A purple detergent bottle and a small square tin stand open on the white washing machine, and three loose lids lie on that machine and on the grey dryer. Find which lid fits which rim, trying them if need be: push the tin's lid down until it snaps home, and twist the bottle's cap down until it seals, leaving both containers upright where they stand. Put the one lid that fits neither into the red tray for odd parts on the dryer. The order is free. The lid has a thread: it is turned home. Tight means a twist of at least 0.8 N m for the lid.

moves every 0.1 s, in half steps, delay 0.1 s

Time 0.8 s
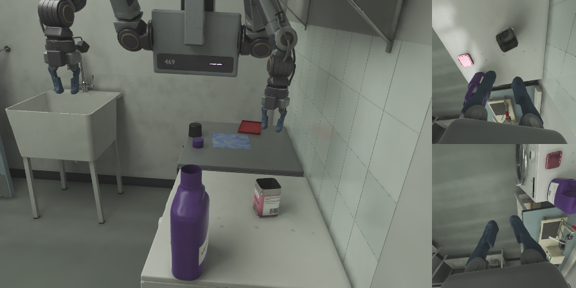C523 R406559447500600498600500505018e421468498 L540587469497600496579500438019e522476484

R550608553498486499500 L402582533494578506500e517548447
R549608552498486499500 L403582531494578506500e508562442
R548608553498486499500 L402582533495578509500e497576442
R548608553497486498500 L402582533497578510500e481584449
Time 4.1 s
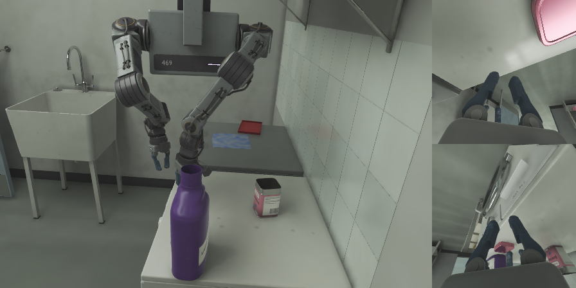C523 R453645512516597482575500566018e440557469 L475645487484597518425500434018e515540468

B520483568
B521482573
B522481577
B523481579
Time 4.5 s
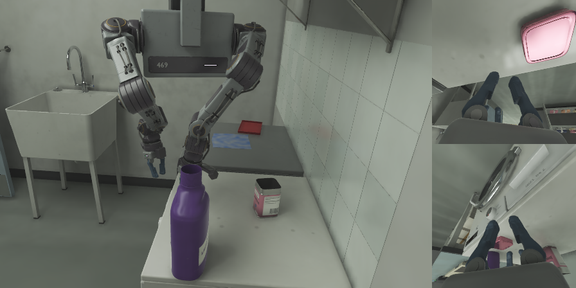C523 R451645496520597486558500582018e451557449 L478645477480597514443500418018e523540468

R500500500 B523481580
B523481579
B522481577
B521482573
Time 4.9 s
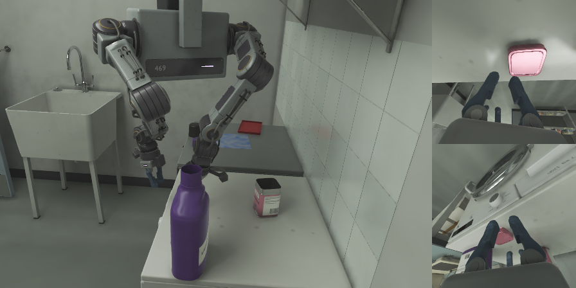C523 R454645480522597491536500593018e465557434 L485645468477597509464500407018e530540470

B520483568
B518485562
B516487555
B513489547
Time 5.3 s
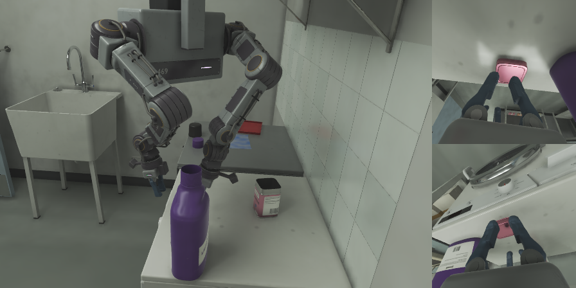C523 R458645468524597495519500598018e475557427 L491645462476597504481500402018e535540471

B510490538
B507493528
B505495517
hold
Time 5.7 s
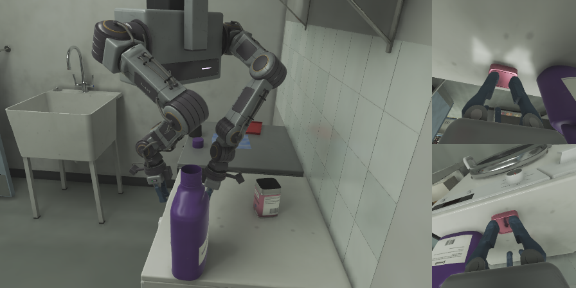C523 R463645462524597498507500600018e484557422 L496645459476597501493500400018e538540474

hold
hold
hold
hold
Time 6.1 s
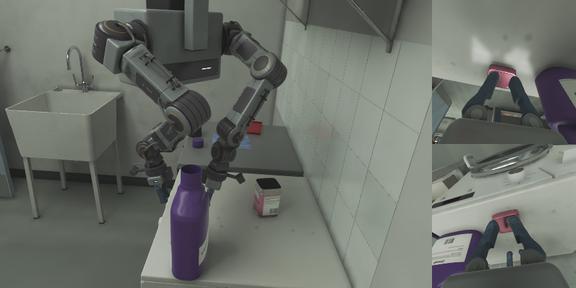C523 R463645461524597498506500600018e485558421 L497645459476597501494500400018e538540474

R504518498e500502504 L497518498e497522505
R509540496e499508506 L493540496e493546512
R515558495e491516507 L489560496e484566519
R515564495e488522509 L488566497e474568517
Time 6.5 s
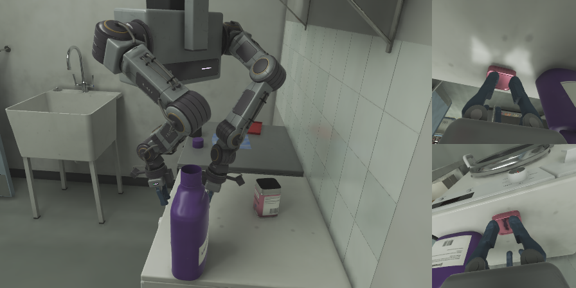C523 R464649460524597498506500600018e484559422 L496649458475597501494500400018e537547475

R513558494e489522510 L489558498
R511544497e489520507 L491546499
R513526498e489512496 L488526500
R514510499e490504489 L486512501
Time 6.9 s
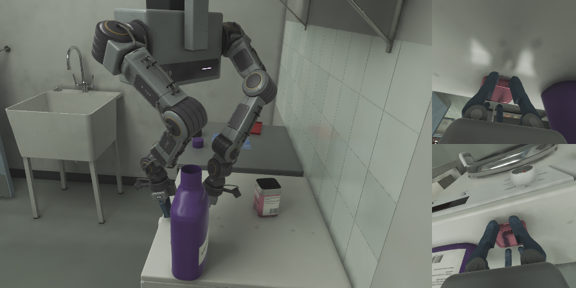C523 R466659460524597498506500600018e483562424 L494658458475597502494500400018e533554477

R512502500e494500490 L488502500
R507496500e500496493 L493496500
R509476501e504486489 L495476501
R513452501501498498500e509472477 L499452502
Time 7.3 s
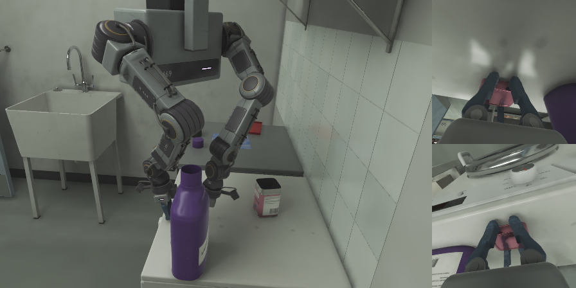C523 R467660460523597498506500600018e481563422 L493660458476597501494500400018e531555477

R527428502 L514428504499498502500
R544416505499496497500 L530414508501496503500
R558408508499494497500 L543406514501494503500
R566408511499494497500 L552406514501494503500
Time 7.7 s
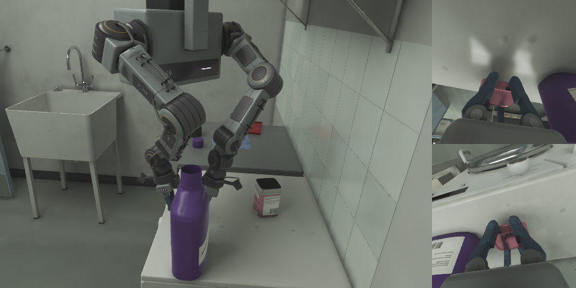C523 R470649460523597499505500600018e482557417 L496649459476597501495500400018e538546476

R572412512499492497500 L560412517501494503500e572422528
R580418514499492497500 L565418520501492503500
R587424514499490497500 L573424522499492502500
R590428516499490497500 L577428522499490502500
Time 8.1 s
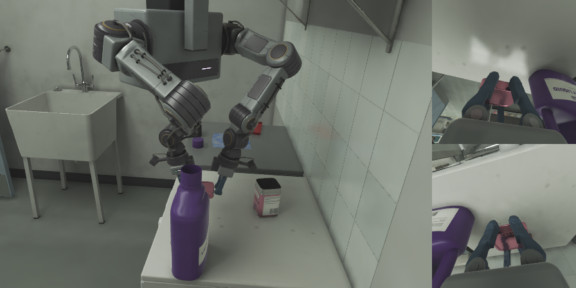C523 R482633462523597500501500600018e485549414 L507633462476597500499500400018e551531480

R595434516499490497500 L582436522501490503500
R599442516499490497500 L585442524501490503500
R605452518499490497500 L592454526501490503500
R610464518501488498500e514464515 L596464526501488503500
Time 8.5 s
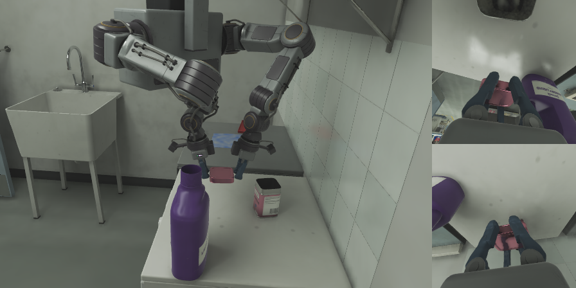C523 R497621465523597501495500600018e491538416 L523621466477597499505500400018e561518490

R613476520501488498500e514478520 L598478527501488503500
R613484520501488498500e515488530 L599488528499488502500
R615490521500488496500 L601494529499488502500
R613494520500490496500 L599498528499488502500e523496555
